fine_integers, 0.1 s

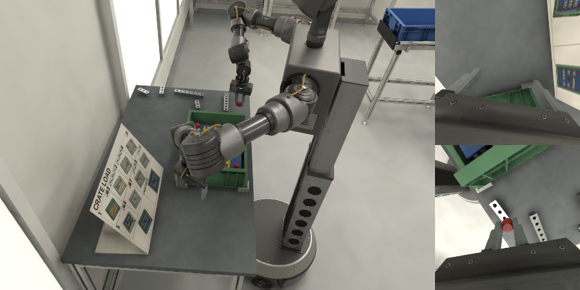R 328 -229 114, 0 0 -100, 100 -3 0, 23. L 390 390 112, 0 0 -100, 96 -30 0, 110. Base. Camera 130 1138 1096, 16 -71 -68, -96 -26 5
32805,-22899,11393,-22541,-21853,-42,2265,39008,38977,11204,-25271,-18638,-20,11000,0,0,0

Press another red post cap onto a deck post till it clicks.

32039,-18576,14482,-24100,-20124,-41,0,39000,38982,11217,-25276,-18642,-16,11000,-4,0,-6
